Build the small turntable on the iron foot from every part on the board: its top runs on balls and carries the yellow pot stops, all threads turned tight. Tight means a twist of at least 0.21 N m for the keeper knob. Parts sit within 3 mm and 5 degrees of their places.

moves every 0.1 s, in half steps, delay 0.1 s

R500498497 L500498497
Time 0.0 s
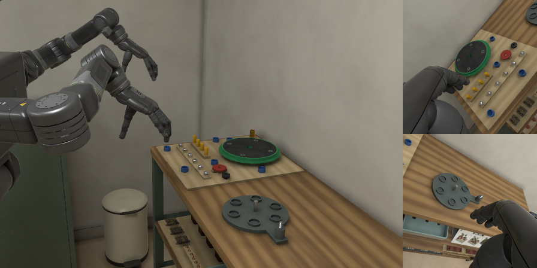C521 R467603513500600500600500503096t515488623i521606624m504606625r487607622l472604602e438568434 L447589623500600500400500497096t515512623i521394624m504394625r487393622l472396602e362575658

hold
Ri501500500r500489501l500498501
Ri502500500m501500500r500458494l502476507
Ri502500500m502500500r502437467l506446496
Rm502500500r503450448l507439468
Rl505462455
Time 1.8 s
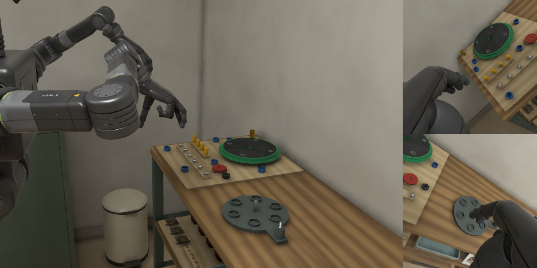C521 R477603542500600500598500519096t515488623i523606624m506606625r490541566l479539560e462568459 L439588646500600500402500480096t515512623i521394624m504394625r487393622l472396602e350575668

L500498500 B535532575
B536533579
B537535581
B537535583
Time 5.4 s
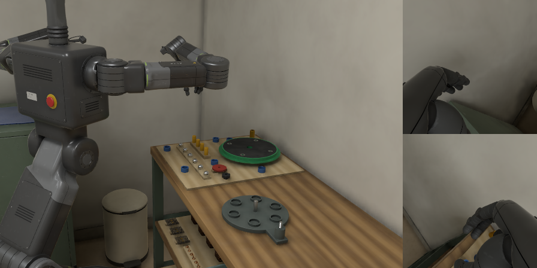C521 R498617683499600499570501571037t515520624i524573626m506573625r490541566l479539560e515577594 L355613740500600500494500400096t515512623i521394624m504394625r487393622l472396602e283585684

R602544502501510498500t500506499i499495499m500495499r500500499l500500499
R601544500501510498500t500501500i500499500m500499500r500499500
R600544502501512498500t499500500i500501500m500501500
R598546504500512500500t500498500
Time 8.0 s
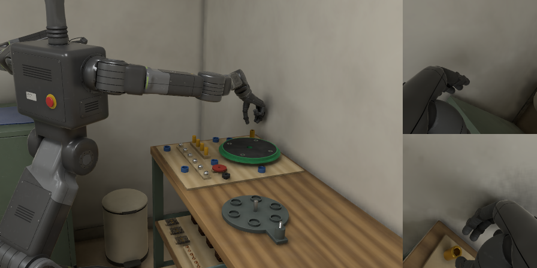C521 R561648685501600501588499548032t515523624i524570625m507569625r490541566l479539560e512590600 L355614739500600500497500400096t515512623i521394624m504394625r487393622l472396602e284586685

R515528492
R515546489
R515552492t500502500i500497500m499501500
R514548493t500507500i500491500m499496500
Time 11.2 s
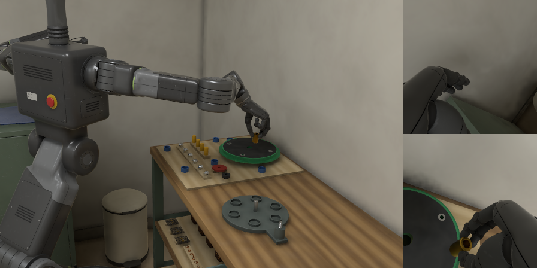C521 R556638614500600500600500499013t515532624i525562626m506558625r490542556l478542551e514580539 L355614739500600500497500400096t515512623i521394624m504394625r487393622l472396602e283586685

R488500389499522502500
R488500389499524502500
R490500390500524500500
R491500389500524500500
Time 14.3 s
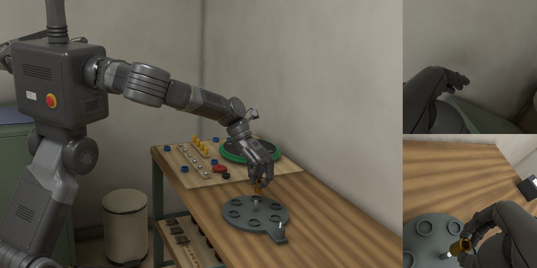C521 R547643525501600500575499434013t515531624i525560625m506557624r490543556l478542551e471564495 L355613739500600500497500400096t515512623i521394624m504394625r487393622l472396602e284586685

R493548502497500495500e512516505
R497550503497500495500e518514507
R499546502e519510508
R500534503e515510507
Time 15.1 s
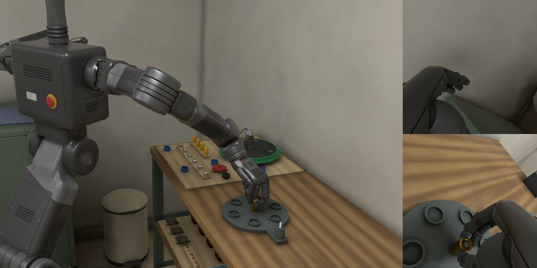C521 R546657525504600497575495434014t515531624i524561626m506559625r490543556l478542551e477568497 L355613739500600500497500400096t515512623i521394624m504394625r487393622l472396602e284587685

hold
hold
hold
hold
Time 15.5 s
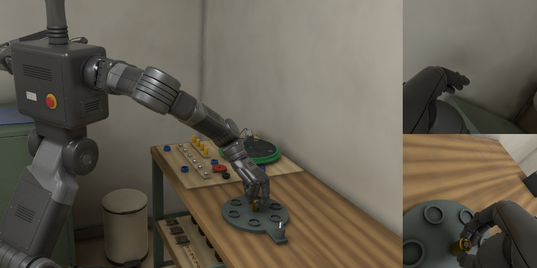C521 R546657525504600497575495434014t516531624i524561626m507559625r490543556l478542551e477568497 L355613739500600500497500400096t515512623i521394624m504394625r487393622l472396602e284587685

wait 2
Rt501505499i499495499
R499500502t500500499i500499500
Rt500499500i500501500m500501500
Rt500498500i500502500m500502500
Rt500498500i500502499m500503500
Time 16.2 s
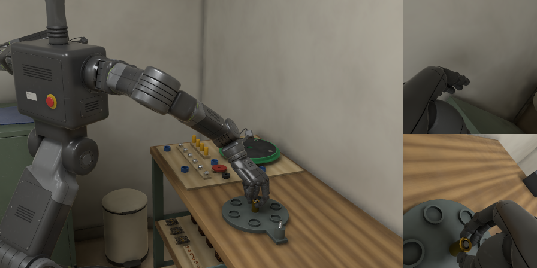C521 R546657524504600497575495434017t515529624i524563626m507559625r490543556l478542551e477568497 L355613739500600500497500400096t515512623i521394624m504394625r487393622l472396602e284587685

R502496501t500497500i500503500m500504500
R502478501t500496500i500505499m500507500r500498503l500499503
R501460506t500498500r500497504
R498446527t500499500m500504501r500498506l501498506
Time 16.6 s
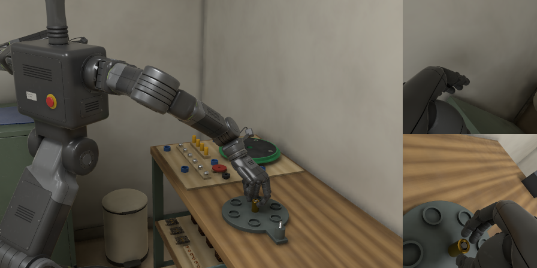C521 R546655524504600497575495434026t515526624i524567625m507565625r490542558l478541552e476567497 L355613739500600500497500400096t515512623i521394624m504394625r487393622l472396602e284587685

R496448551500498500500t500498500i500502500m500503501l500499504e505498504
R495464581499488502500t500496500i500504500m500505500l500500503e521508509
R494482604499478502500r500500502l500500502e536514517
R494494614499474502500r500500502
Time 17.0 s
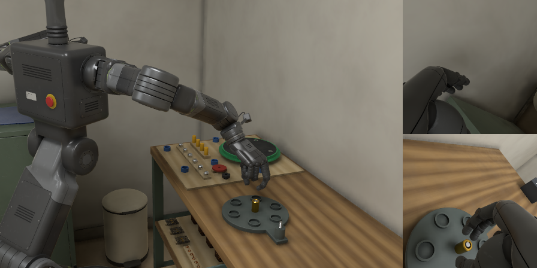C521 R545646536504600497578495438033t515523624i524571625m507571625r490541563l478540557e476566497 L355613739500600500497500400096t515512623i521394624m504394625r487393622l472396602e284587685

R492498616502474501500r500500502
R491498617502472501500r500500502l501500501
R492496616502472501500
R491498617499472502500
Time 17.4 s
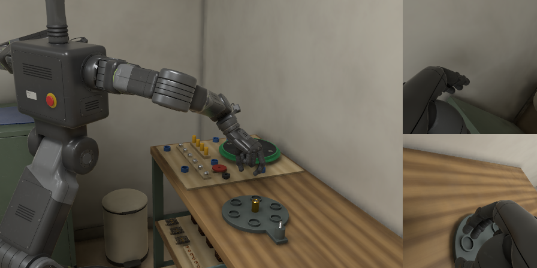C521 R543646559503600498589496454036t515522624i524572625m507572625r490540565l479540559e487569504 L355614739500600500497500400096t515512623i521394624m504394625r487393622l472396602e284586685

R492502616499472502500l500499501e559528557
R492502616500472500500
R492502616502472501500
R491502617502472501500
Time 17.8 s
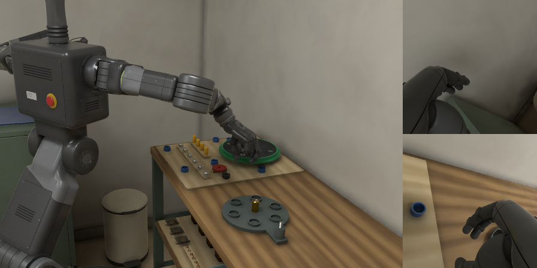C521 R542646582503600498596496472036t515522624i524572625m507572625r490540566l479539560e499574515 L355614739500600500497500400096t515512623i521394624m504394625r487393622l472396602e284586685

R492504616500472503500
R492504616500472500500
R492504616500472500500
R492506613502472501500
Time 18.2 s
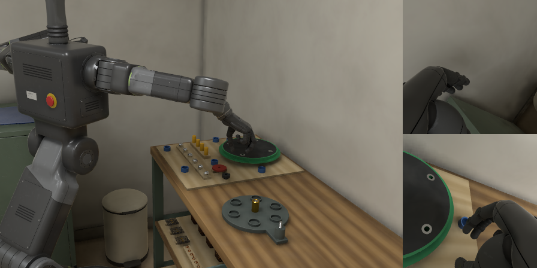C521 R540647605503600499600497491036t515522624i524572625m507572625r490540566l479539560e509578530 L355614739500600500497500400096t515512623i521394624m504394625r487393622l472396602e284586685

R492504613502472501500
R491506614502472501500
R491504614500474500500e523510589
R492504613500474500500
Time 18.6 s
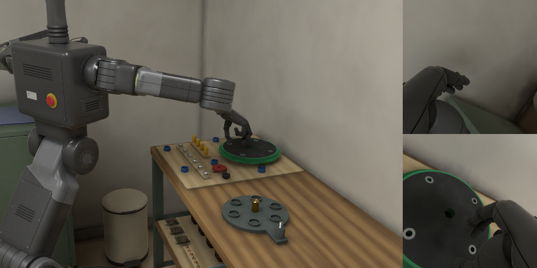C521 R539649629501600499599499510036t515522624i524572625m507572625r490540566l479539560e516582546 L355614739500600500497500400096t515512623i521394624m504394625r487393622l472396602e284586685

R494504614500472500500
R492506613502472501500
R492506610502472501500
R492504600502472501500
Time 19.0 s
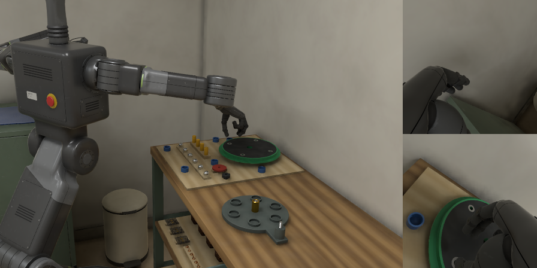C521 R537650652501600499596499529036t515522624i524572625m507572625r490540566l479539560e519584565 L355614739500600500497500400096t515512623i521394624m504394625r487393622l472396602e284587685

R494502583502472501500
R496502564502472501500
R497500547503474500500
R500498526503484500500
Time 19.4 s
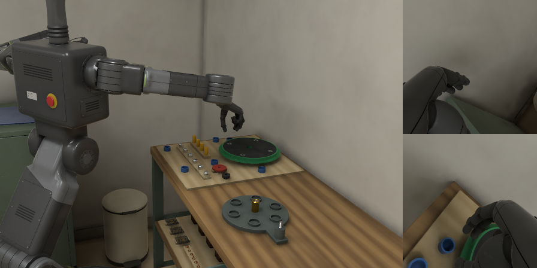C521 R536651668500600499588500547036t515522624i524572625m507572625r490540566l479539560e518586578 L355614739500600500497500400096t515512623i521394624m504394625r487393622l472396602e284587685

R499498507
hold
R500498497500500500500
hold
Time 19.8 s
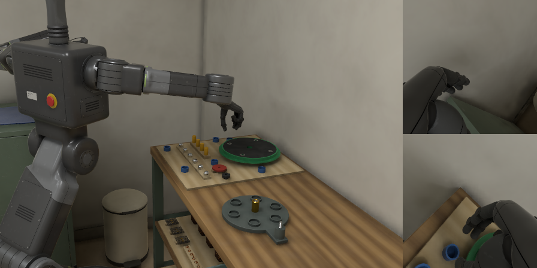C521 R536651670500600500586500552036t515522624i524572625m507572625r490540566l479539560e518586579 L355614739500600500497500400096t515512623i521394624m504394625r487393622l472396602e284587685

hold
R500514497
R501532496
R501544496
R501544496t500502500i500498500m499498500
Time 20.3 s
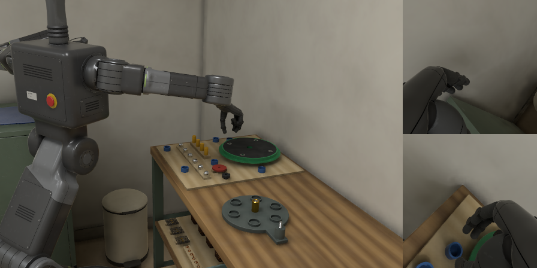C521 R536655670500600500586500552036t515522624i524572625m507572625r490540566l479539560e517588580 L355614739500600500497500400096t515512623i521394624m504394625r487393622l472396602e284587685

R500538497t500505500i500493500m499492500
R500530497i500491500m500491500
R500516500t500504500i499496500m500496500
Rt500504500i499497500m500497500
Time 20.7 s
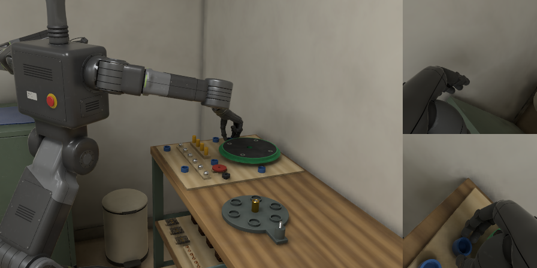C521 R536662670500600500586500552024t515526624i524565625m506565625r490540566l479539560e517591580 L355614739500600500497500400096t515512623i521394624m504394625r487393622l472396602e284587685

Rt500502500i499500500m500499500
R500498497t501506498i500497499m500497499r500500498l500501498
Rt501511497i499494498m500495498r500500497l501500497
Rt501511497l501500497
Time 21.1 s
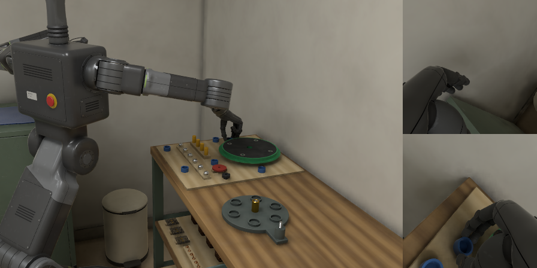C521 R536663670500600500586500552022t515527624i524565625m506564625r490540565l479539559e517591581 L355614739500600500497500400096t515512623i521394624m504394625r487393622l472396602e284587685

Rt501511497i499493498m500495498r500500497l501501497
Rr500500497l501500497
Rl500500498
R500498497r500500497l500500498
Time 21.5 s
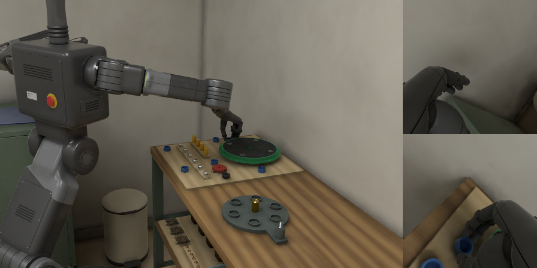C521 R536663670500600500586500552021t515528624i524565625m506563625r490540561l479539555e517591581 L355614739500600500497500400096t515512623i521394624m504394625r487393622l472396602e284587685

hold
Rr500501497l500501498
R500498497
hold
Rt500511498i499494499r499501499l500501499
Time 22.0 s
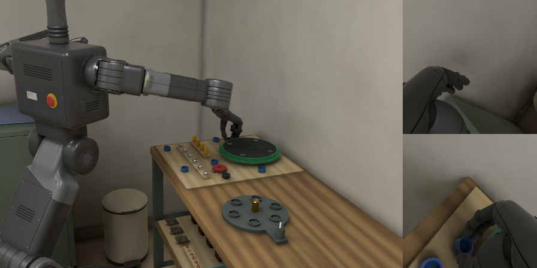C521 R536663670500600500586500552021t515528624i524565625m506563625r491541557l479540552e517591580 L355614739500600500497500400096t515512623i521394624m504394625r487393622l472396602e284587685

R501488498
R501468498
R500446490t501511497r500501499l500501499
R501430477
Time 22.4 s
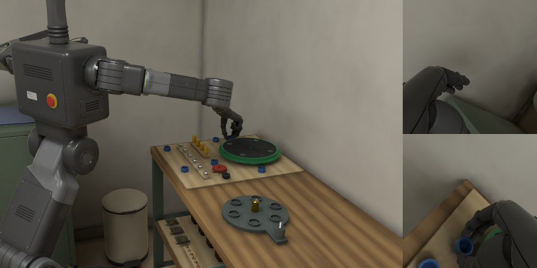C521 R536659670500600500586500552021t515528624i524565625m506563625r490542557l478541551e517590580 L355614739500600500497500400096t515512623i521394624m504394625r487393622l472396602e284587685

R504432449500506500500
R505450419500520500500 L500498497
R508470393500530500500
R509486383500532500500
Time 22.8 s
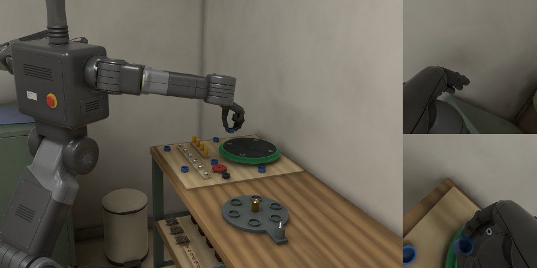C521 R537648658500600500590500544021t515528624i524565625m506563625r490542556l478542551e519585570 L355614739500600500497500400096t515512623i521394624m504394625r487393622l472396602e284587685

R510494381499532502500
R509498383499534502500
R509498383499534502500
R507498381500534500500
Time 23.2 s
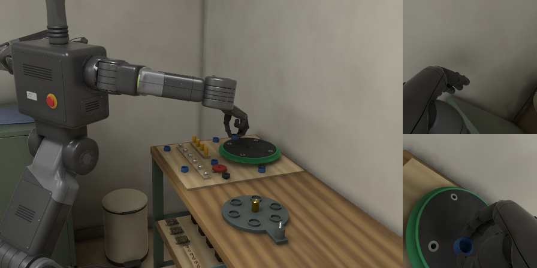C521 R539646634500600500597500522021t515528624i524565625m506563625r490542556l478542551e517583552 L355614739500600500497500400096t515512623i521394624m504394625r487393622l472396602e284586685

R507498381500534500500
R506498383499532502500
R505498384499532502500
R503500383497532500500
